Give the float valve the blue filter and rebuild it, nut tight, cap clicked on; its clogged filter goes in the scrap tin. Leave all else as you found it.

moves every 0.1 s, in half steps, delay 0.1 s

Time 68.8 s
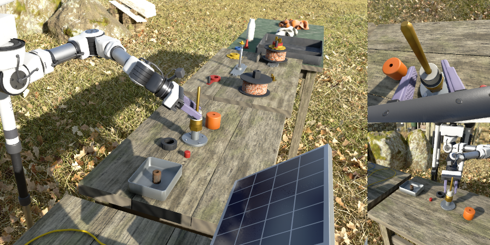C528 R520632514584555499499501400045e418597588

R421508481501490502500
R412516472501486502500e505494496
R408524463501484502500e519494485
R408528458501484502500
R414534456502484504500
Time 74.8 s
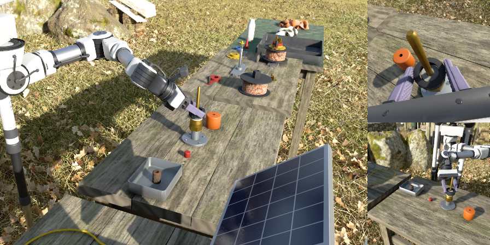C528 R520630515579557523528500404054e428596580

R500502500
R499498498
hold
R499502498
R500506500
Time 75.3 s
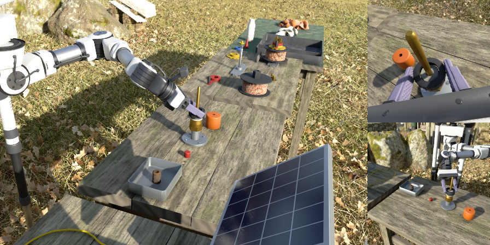C528 R520630514579557523528500404054e428596580

R500508500
hold
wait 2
R500504500
R500510500
R500512500
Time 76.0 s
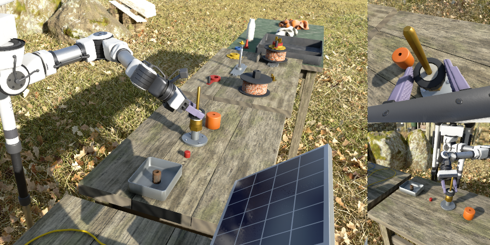C528 R520631514579557523528500404054e428597580

R500510500
R498510501
R498510501
hold
hold
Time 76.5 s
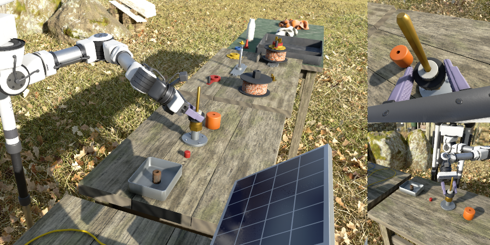C528 R520634514579557523528500404054e428598580

R500502500501514502500
R502504499501530502500
R501504497500552500500e442506551
R500504496498566501500
R500506496499574503500
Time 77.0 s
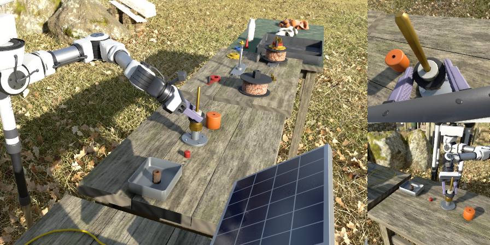C528 R520634514582557508509500400054e422599586

R498506495499574503500e437488540
R498504496498566501500
R498504496498556501500
R499504498498550501500
R499502498498544501500e497518503
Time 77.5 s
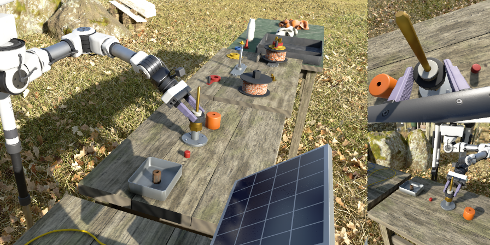C528 R520634513572558461452501412054e408596595

R500502500497536499500
R500500500497522499500
hold
hold
R503500501498500501510
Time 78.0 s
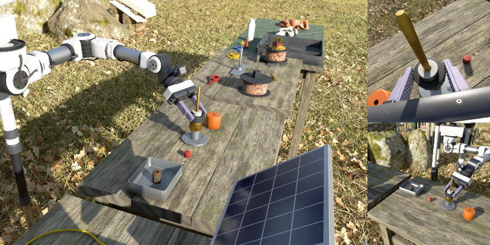C528 R520635512560557443431501428054e408603595

R501500502498500501506
hold
hold
hold
hold
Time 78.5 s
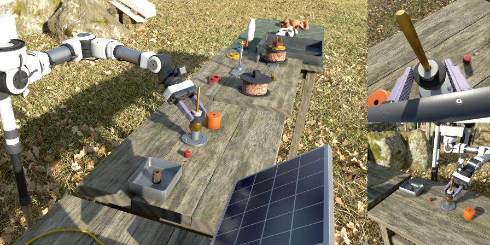C528 R520635512560557443431501428060e408603596

hold
R496512502
R492528506
R488532503
R489518496
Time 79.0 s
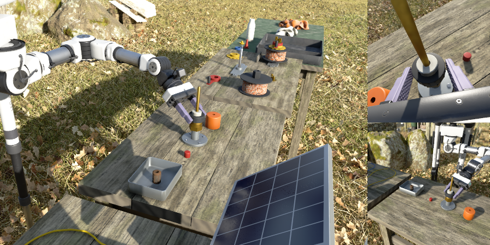C528 R519638513559557443431500428060e407604596

R502502486500498500500
R520500476503494501500
R533500467503490501500
R539500465500488500500
R536498477
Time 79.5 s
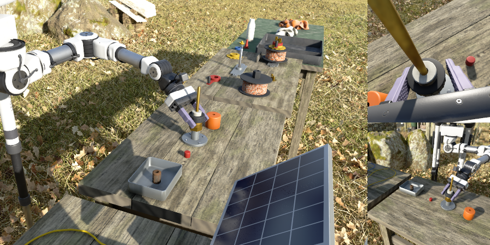C528 R522639509562558447435500424060e411601594

R528500498e520494486
R508500518500496500500e498494501
R484500532500492500500
R466500537500490500500
R461500540500490500500
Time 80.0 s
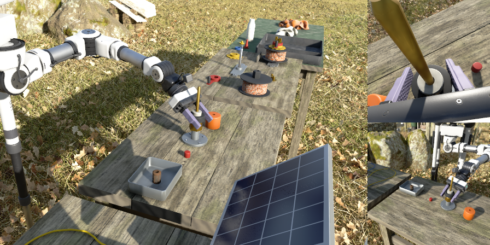C528 R524639510565557450439500421060e413598592

R465500525500492500500
R474500505
R495500485500496500500
R521500473500492500500
R540500471500490500500
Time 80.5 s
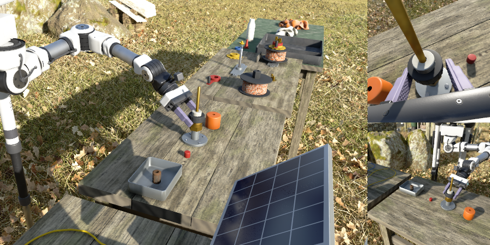C528 R519639512568557453443500418060e407595595

R544500471500490500500
R537500485500492500500
R528500503
R505500522500496500500
R480502529500494500500
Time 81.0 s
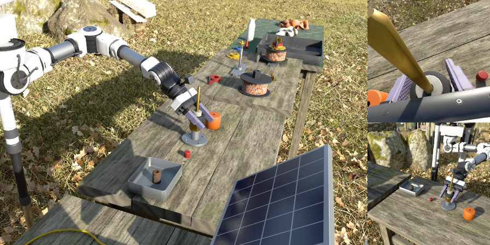C528 R528639509571557458449500414060e415595590

R461502531502490499500
R456502533500488500500
R463502519
R473502499500496500500
R497502484503496501500
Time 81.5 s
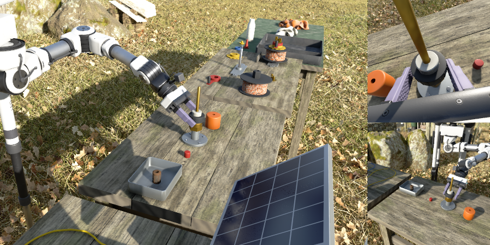C528 R519639514574557463455500411060e408596595

R522500477501494502500
R542500477500490500500e547504472
R547500479500490500500
R539500489500492500500
R526500508
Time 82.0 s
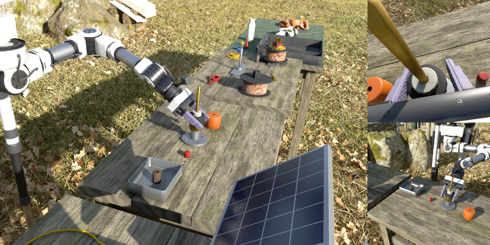C528 R526640509576558469462500408060e415597591

R503500521499498498500
R477500526499494498500
R457500526500490500500
R452500524500488500500
R459500512500492500500
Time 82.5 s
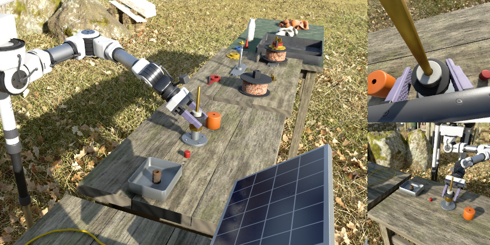C528 R523640513577557472466500406060e413599592

R476500496
R501502482501496502500e516496491
R526502479501494502500e536496477
R544500485502490499500e544498471
R550500484500490500500
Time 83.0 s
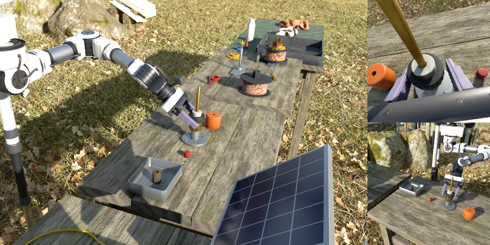C528 R522640512579557477472500404060e413599593

R542500496500492500500
R525500511
R510500517
hold
R501500506
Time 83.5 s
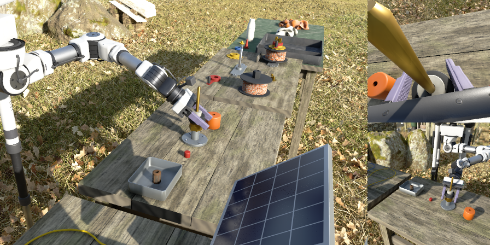C528 R529640512580557481476500403060e418600589

R501500506
hold
R497500508
R479500512500496500500
R460502518500492500500
R450502521500488500500
R452502515500488500500
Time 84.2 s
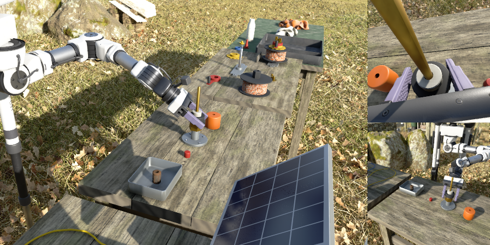C528 R524640513580557483479500402060e416601590

R469502499
R490502487
R518500481500496500500e527492481
R538500487500492500500e537496475
R549498493500490500500e540496471
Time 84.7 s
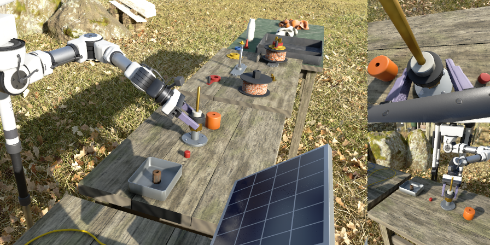C528 R521640512581557488486500401060e415602591

R549500496500490500500
R532500507
R510500517
R481498522500496500500
R460500514500492500500
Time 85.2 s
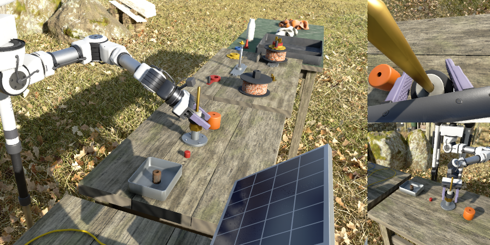C528 R528640514582557492491500400060e421602587

R448500511502488499500
R450500505500490500500
R469500494
R493500484501496502500
R519500485501494502500
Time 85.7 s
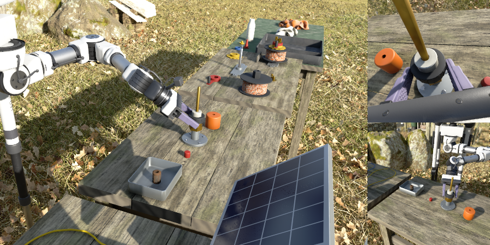C528 R519640514582557498498500400060e417602590

R541500494500490500500e534496474
R550500499500490500500e535496471
R547500503502492499500e529500476
R530500513e511502491
R508500518499498498500e494498505
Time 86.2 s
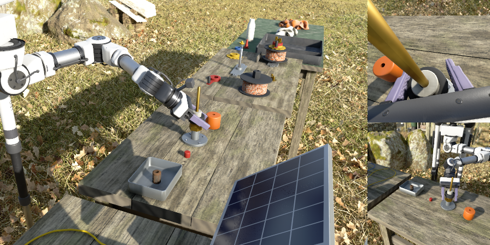C528 R528640514582557505506500400060e425602584

R480500518500494500500e484496514
R459500507500492500500
R449500503500490500500
R451500498500490500500
R469500490
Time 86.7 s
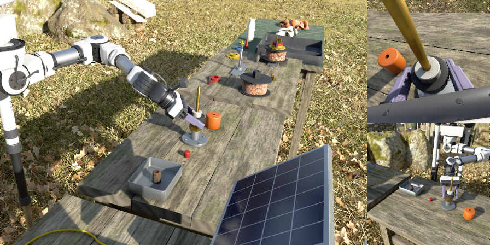C528 R521640515582557509511500401060e423602585

R494500483501496502500
R521500488500494500500
R541500499500490500500
R552500507500490500500
R546500510500492500500
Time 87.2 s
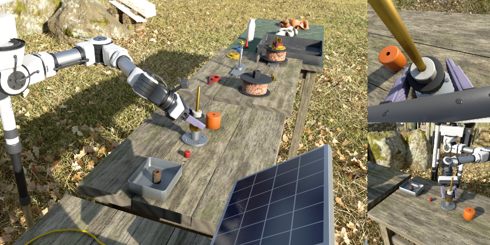C528 R524640514581557515518500402060e426602583

R528500518e507498492
R505500520500498500500e491492509
R476500515500494500500
R458500499500492500500
R449500495502490499500
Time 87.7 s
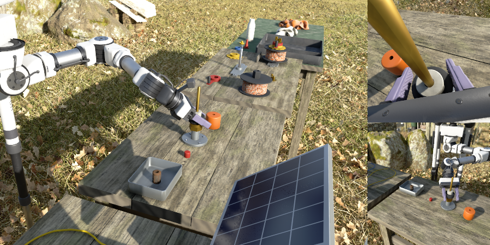C528 R526640516580557518523500403060e428602581

R453500493502490499500
R471494494
R492486493
R505478498
R508476499498498501484
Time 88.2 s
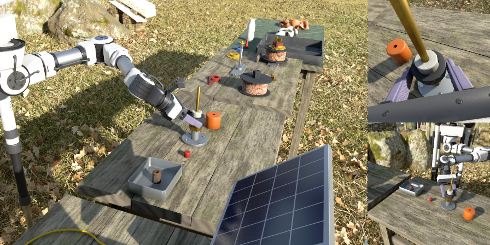C528 R519638514579557523528500404060e428601581

R506484499
R502492499500500500500
hold
hold
R501500502
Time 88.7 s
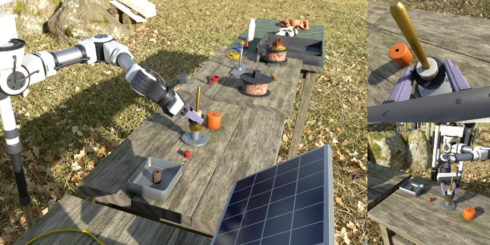C528 R520636514579557523528500404054e428599580

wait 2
R500500500500512500500
R500500500500526500500
R499500498500532500500
R499500498500532500500
R499500498500532500500e463500530
R499500498500534500500
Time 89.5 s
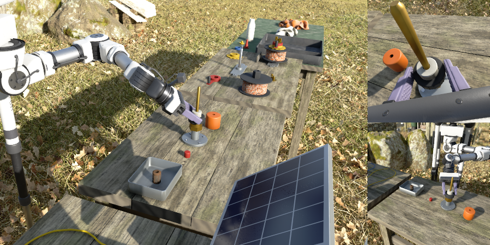C528 R520636514582557508509500400054e422600586

R499500498500532500500
R499500498498532501500
R499500498498532501500
R499500498498534501500e469488519
R499500498498534501500
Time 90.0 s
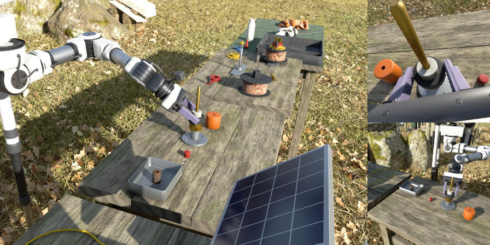C528 R520636513581557485481500402054e414601592

R499500498498532501500
R499500498498532501500
R499500498498532501500e485476505
R500500500497532499500
R500500500497530499500
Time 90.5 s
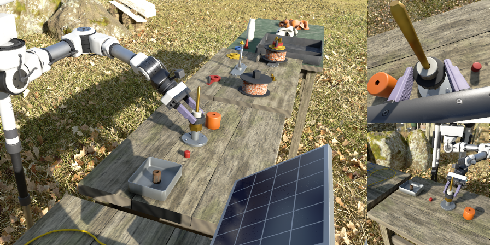C528 R520636513573558462454501411054e408596595

R500500500498530501500
R500500500498532501500
R500498500498532501500
R499498498498532501500
R499498498498532501500
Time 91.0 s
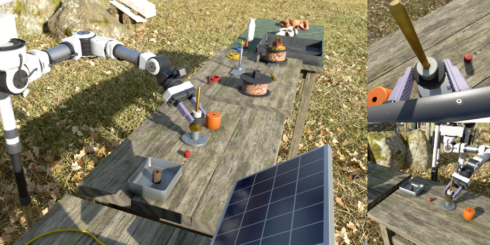C528 R519636512559558444431501428054e408602596

R499498498498534501500
R499498498497534499500
R499496498496532500500
R499496498497532499500
R499496498498532501500
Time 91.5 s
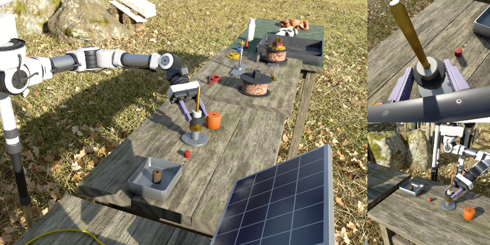C528 R519636512542557429414501450054e413615593

R499496498498534501500
R499496498498534501500
R499496498498534501500
R499496498498534501500
R500496500498534501500
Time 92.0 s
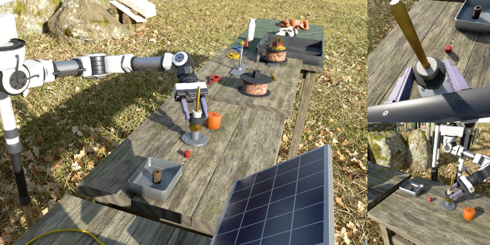C528 R518637512520558421403501475054e421619587

R500494500498534501500
R500494500500536500500
R500496500499534498500
R501496502499526498500
R502496504499518498500
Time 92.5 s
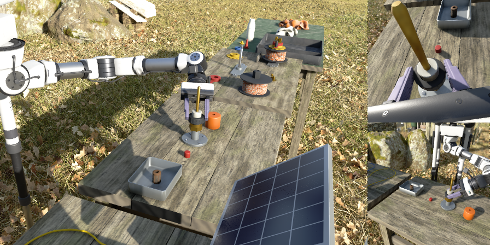C528 R518637511497557418400500503053e431618577

R502496504502512499500
R502496505501514497500
R500500500500500500500
hold
hold
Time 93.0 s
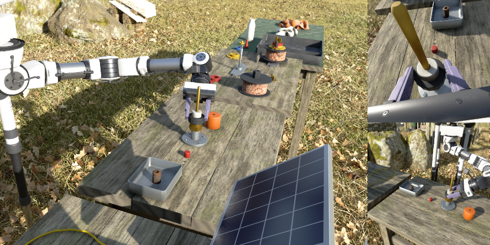C528 R517637511491557418401500510052e434617574

hold
hold
R501500502500512500500
R501500502499524498514
R501500502499522498500
hold
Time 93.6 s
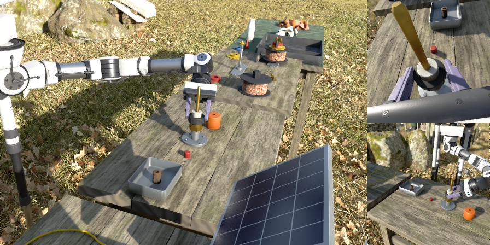C528 R517637511487557419401500515053e436617572

hold
R499500498500504500500
hold
hold
hold
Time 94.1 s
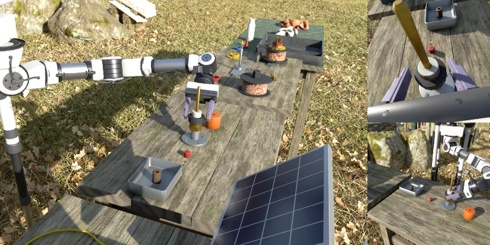C528 R517637511483557419402500521066e438616569

R503498516500486500513
R507498530500472500500
R509498540497462499500
R509500535497462499500
R509504535497460499500
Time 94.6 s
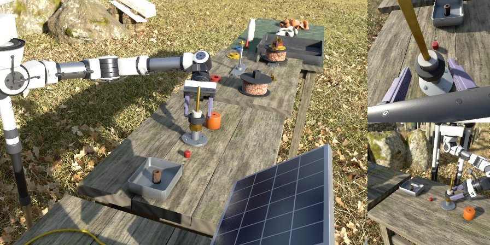C528 R519637516495557418400500506069e432617576

R509504535498460501500
R509504533498462501500
R508506532500462500500
R508506532499462498500
R508506532497462499500
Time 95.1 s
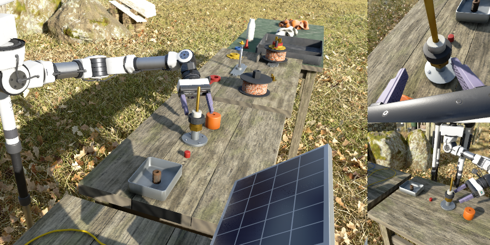C528 R521637524523555420404500472079e419621587

R510506531497462499500
R510508531500462500500
R508508532500460500500
R509508533500460500500
R509508533498462501500
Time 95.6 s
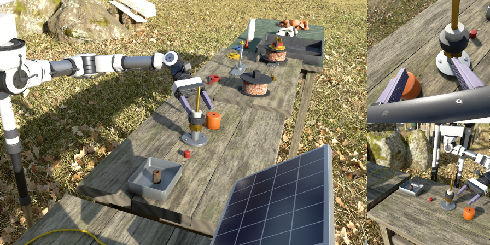C528 R523639532549554432418501442079e407621595

R509508533498462501500
R508510536499462498500e469454519
R508510538499462498500e470448516
R507508541500462500500
R508508536498464501500
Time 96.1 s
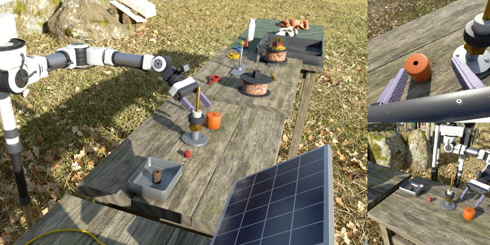C528 R526641541569553451442501419079e399613600

R504506524500476500500
R502502510
hold
hold
R518516492
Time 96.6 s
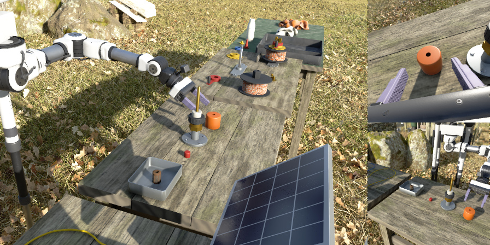C528 R527642546577553463457500410079e397604601

R536530482
R548542474
R547540477
R536532483
R524522489500500500470
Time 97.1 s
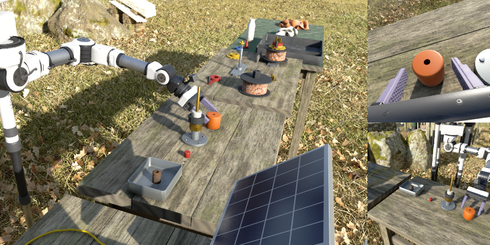C528 R536650541576553463456500410079e405608597

R512510497
hold
R502500499
hold
R500500500
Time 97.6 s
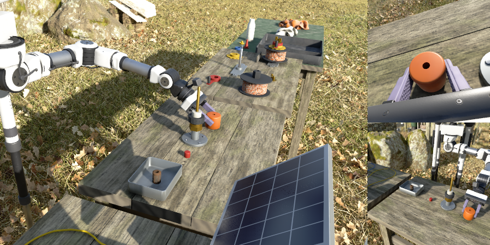C528 R538652540576553463456500410054e409610595

hold
R500500500500500500494
R500500500
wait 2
R500472500500498500500
R499444498500496500500
R498412495500490500500
R493400490500486500500
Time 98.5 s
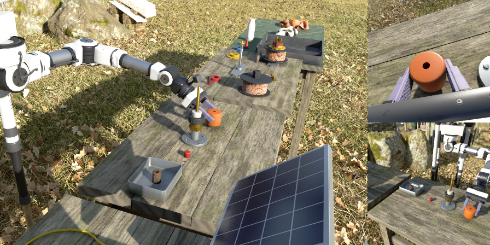C528 R538647540577553464457500409054e408607596

R491390484500482500500
R486392478500480500500
R482394471500478500500
R477396464500478500500
R472402458500478500500
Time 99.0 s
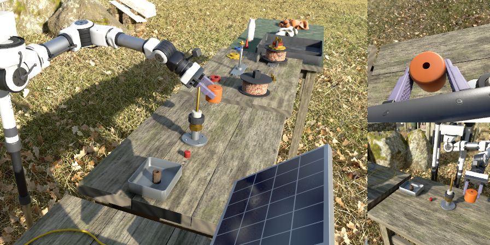C528 R535621536582553476472500404054e407589594

R468408449500478500500
R464416440500478500500e515458476
R459428433500480500500e528488479
R456454432500482500500e535504480
R461484439500486500500e529494478
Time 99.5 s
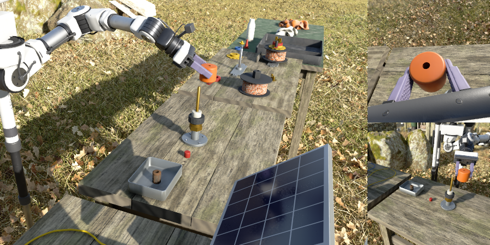C528 R526598523585553492490500400054e410577589

R474516457500490500500e521498484
R486536480501494502500
R496532495
R499514498
hold
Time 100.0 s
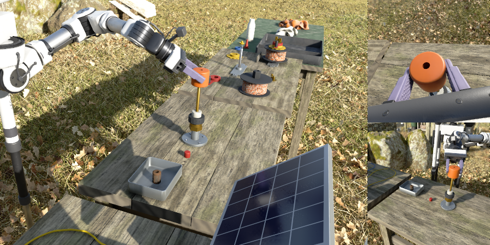C528 R520600514585553499499500400054e414577586

hold
hold
R500508500
R501516502
R501530502
R500542500
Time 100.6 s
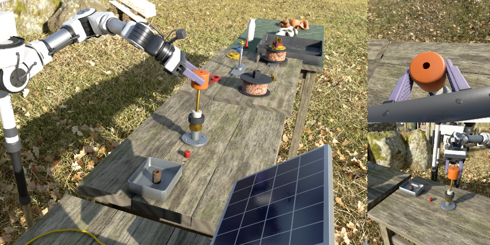C528 R520602514585553499499500400054e415578586

R500562500
R500576500
R500574500
R500560500e506530504
R500544500e503520503
